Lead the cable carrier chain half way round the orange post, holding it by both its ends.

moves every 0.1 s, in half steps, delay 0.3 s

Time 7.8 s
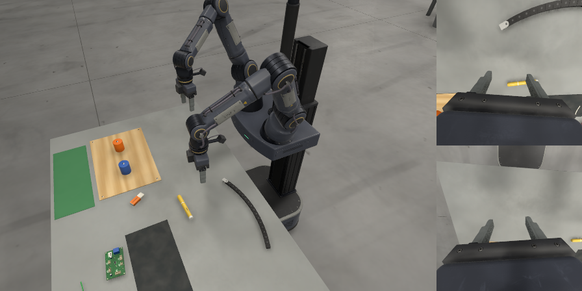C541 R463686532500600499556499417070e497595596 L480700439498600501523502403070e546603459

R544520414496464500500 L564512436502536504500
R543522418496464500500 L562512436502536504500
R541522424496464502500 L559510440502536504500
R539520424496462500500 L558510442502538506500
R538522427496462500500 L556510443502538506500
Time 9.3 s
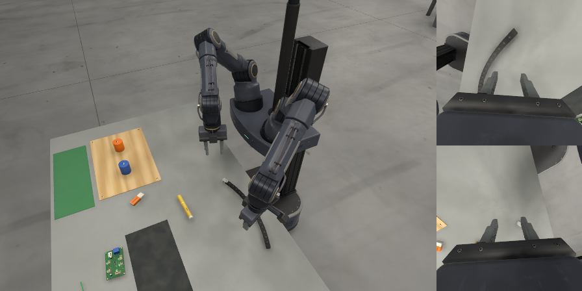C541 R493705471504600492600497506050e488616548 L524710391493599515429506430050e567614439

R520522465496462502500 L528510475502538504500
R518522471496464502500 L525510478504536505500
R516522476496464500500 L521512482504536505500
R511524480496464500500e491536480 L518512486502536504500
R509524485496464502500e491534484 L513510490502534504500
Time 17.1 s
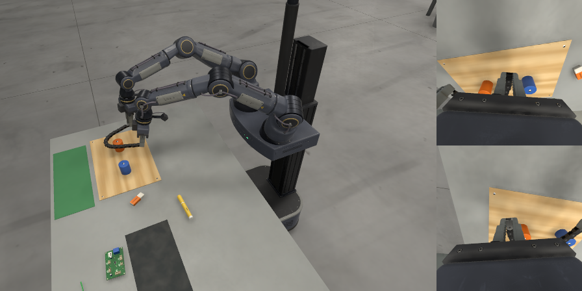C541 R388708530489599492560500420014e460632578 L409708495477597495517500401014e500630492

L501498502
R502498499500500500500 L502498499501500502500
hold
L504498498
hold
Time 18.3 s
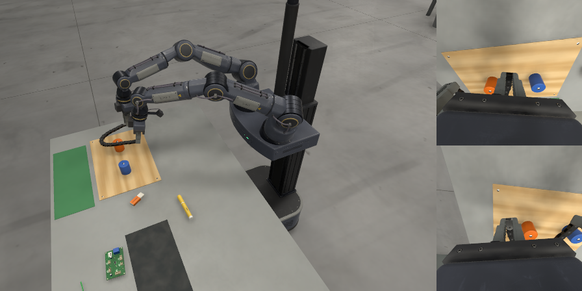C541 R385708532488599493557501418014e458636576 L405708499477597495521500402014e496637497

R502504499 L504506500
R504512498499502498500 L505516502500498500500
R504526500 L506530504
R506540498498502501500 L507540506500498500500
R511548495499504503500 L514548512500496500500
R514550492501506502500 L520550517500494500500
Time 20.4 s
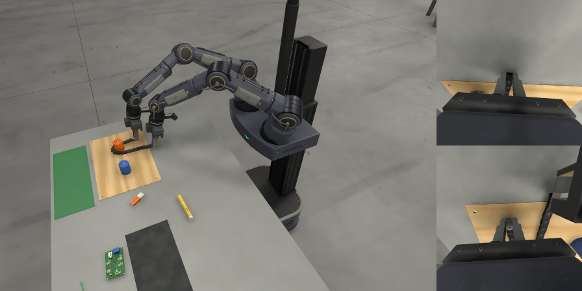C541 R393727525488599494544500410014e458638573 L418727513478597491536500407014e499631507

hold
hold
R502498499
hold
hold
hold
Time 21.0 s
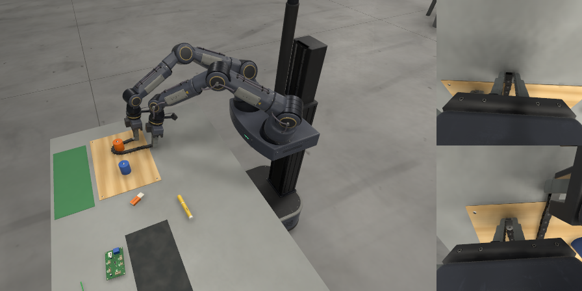C541 R394727525488599494543500410014e458638573 L418727513478597491536500407029e499631507

hold
R502496499
R502488499 L504490500
R503478501 L504478500
R504460505 L507458497
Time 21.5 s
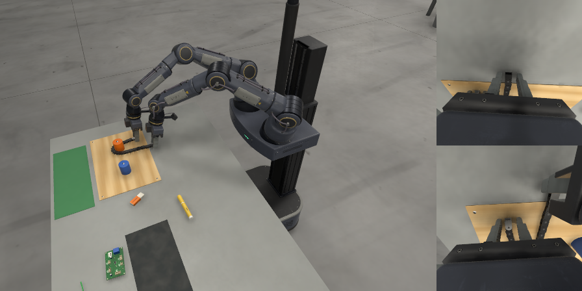C541 R393727525488599494543500410032e458638573 L418727513478597491536500407032e499631507

R507442510501500502518 L513444494500500500518
R509426522 L523428488
R511418536 L535418481
R516420552 L549420472
R517428560 L556428469
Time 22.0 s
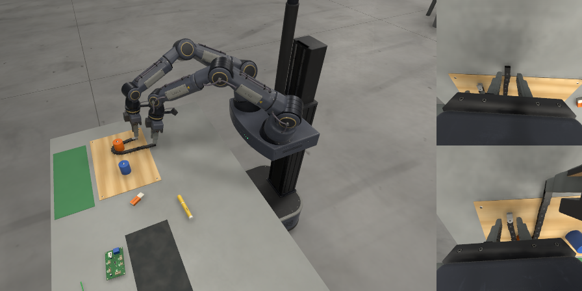C541 R394717527487599494543500410032e460633575 L419717512478597491536500407032e502627506

R519444559 L556444469
R516458552 L549458472
R511474535 L535474481
R508484523 L523484488
R505492511 L513494494
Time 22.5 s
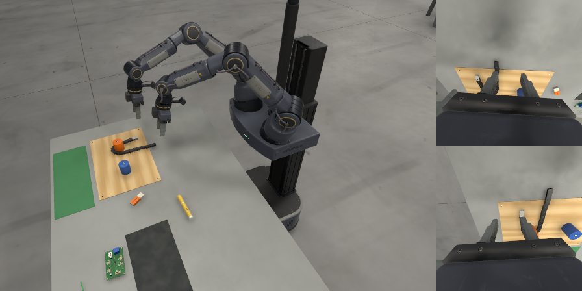C541 R397699541487599494543500410050e467619586 L432699505477597491536500407050e515610501

hold
hold
L502498499
hold
hold
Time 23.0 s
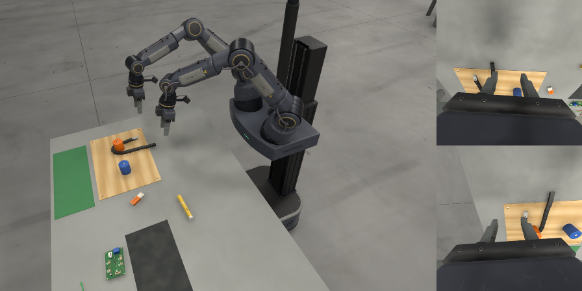C541 R398697545487599494543500410050e469616590 L436697503478597491536500407050e520606498

hold
hold
hold
hold
hold
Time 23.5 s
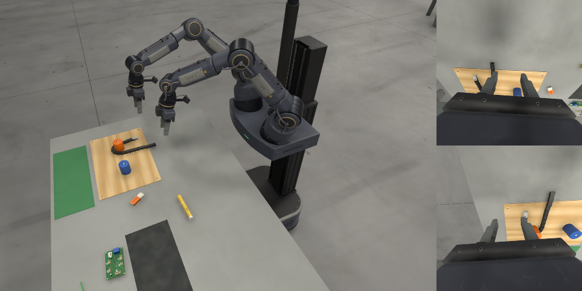C541 R398697545487599494543500410050e469616590 L436697503478597491536500407050e520606498

done
